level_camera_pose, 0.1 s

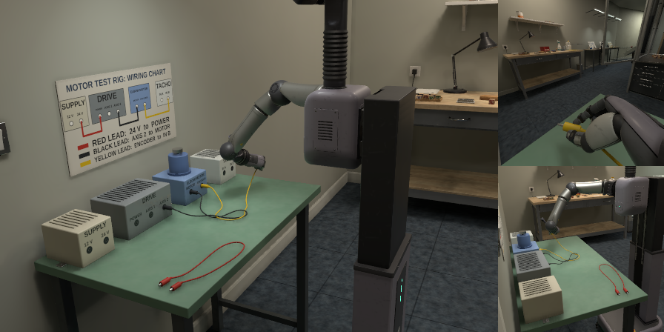R 19 577 1825, 7 64 76, 100 0 -9, 4, tips 13 27 104, 14 48 105, 5 38 53, -9 36 47. Base. Camera 660, -1 30 95, 100 3 0
R505644706507564576600500491004t500500500i500500500m500500500r500500500 B500500500

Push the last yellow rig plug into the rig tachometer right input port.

R502643710484564575598500521000t501510497i501490496
